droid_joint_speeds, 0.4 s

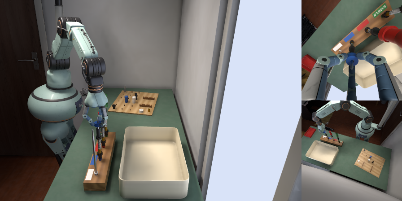R joints 59 45 68 3 66 -80, 326 -534 256, -1 0 -100, 94 35 -1, 27, tips 0 -20 146, 20 11 146, -19 11 146. Torso joints 319. Base. Camera 527 -1444 776, 3 91 -41, 100 -2 3

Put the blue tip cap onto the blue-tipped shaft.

[0.00, 0.00, 0.00, 0.00, 0.00, 0.00, 0.78, 0.000, -0.027, 0.007, 0.032, 0.016, 0.011, -0.032, 0.018, 0.012, 0.000, 0.000, 0.000, 0.000]
